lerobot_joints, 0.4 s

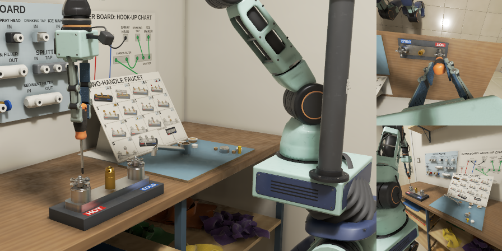R joints -41 34 15 63 -8 84 -147, 406 435 265, 0 0 -100, -35 94 0, 31. Torso joints 271. Base. Camera -403 1182 467, 55 -81 -21, -82 -57 1
{"j1.pos": -40.8, "j2.pos": 33.6, "j3.pos": 14.6, "j4.pos": 63.3, "j5.pos": -8.1, "j6.pos": 84.2, "j7.pos": -146.7, "grip.pos": 23, "t1.pos": 271.2, "forward.pos": 0.0, "left.pos": 0.0, "turn_left.pos": 0.0}

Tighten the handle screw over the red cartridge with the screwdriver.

{"j1.pos": -40.7, "j2.pos": 34.0, "j3.pos": 14.7, "j4.pos": 62.4, "j5.pos": -8.0, "j6.pos": 84.9, "j7.pos": -146.9, "grip.pos": 0, "t1.pos": 271.3, "forward.pos": -0.1, "left.pos": -0.1, "turn_left.pos": 0.0}
